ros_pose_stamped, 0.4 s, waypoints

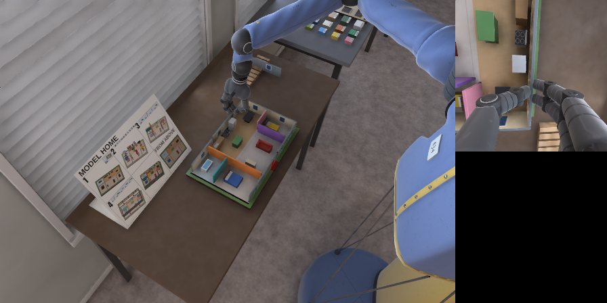R 765 -438 77, 10 0 -100, 95 -29 9, 0, tips 0 -11 176, 15 10 178, -15 11 177. Base. Camera 526 592 1285, 14 -55 -82, -97 -26 1
pose: {position: {x: 0.7645, y: -0.4375, z: 0.0771}, orientation: {x: 0.801, y: 0.596, z: 0.040, w: 0.027}}
gripper: {position: 0.0000}
thumb: {thumb_x: 0.0000, thumb_y: -0.0114, thumb_z: 0.1755}
index: {index_x: 0.0152, index_y: 0.0104, index_z: 0.1776}
middle: {middle_x: -0.0152, middle_y: 0.0108, middle_z: 0.1771}
base: {forward: 0.0000, left: 0.0000, turn_left: 0.000}

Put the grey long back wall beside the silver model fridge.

pose: {position: {x: 0.7645, y: -0.4362, z: 0.0743}, orientation: {x: 0.801, y: 0.596, z: 0.036, w: 0.030}}
thumb: {thumb_x: 0.0000, thumb_y: 0.0137, thumb_z: 0.1615}
index: {index_x: 0.0152, index_y: -0.0098, index_z: 0.1674}
middle: {middle_x: -0.0152, middle_y: -0.0084, middle_z: 0.1679}
